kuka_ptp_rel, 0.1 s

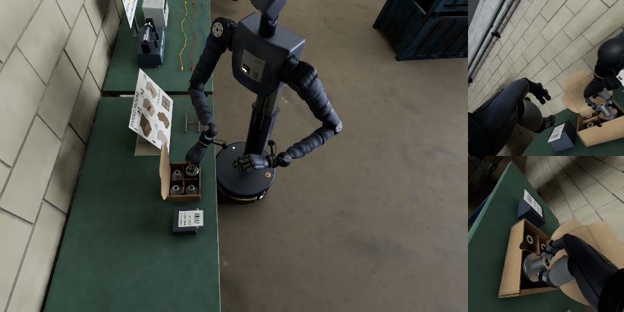R joints 28 12 -64 90 -18 -66 43, 545 9 101, 34 -21 -92, 89 39 24, 25, tips 15 26 124, 23 67 125, 6 67 125, -10 43 56, -22 42 51. L joints -27 38 1 116 -31 22 65, 443 222 240, 69 -48 -54, -45 31 -84, 33, tips 15 -23 124, 24 -71 125, 6 -70 125, -10 -40 66, -22 -40 59. Torso joints 923. Base. Camera 936 544 1284, -43 -30 -85, -66 75 7

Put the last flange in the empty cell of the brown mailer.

R: PTP_REL {A1 -0.48, A2 -0.57, A3 -0.22, A4 -2.28, A5 -1.18, A6 1.72, A7 1.12}
R: GRIP(10.6)
L: PTP_REL {A1 -0.05, A2 0.05, A3 0.09, A4 0.03, A5 0.06, A6 0.03, A7 0.05}
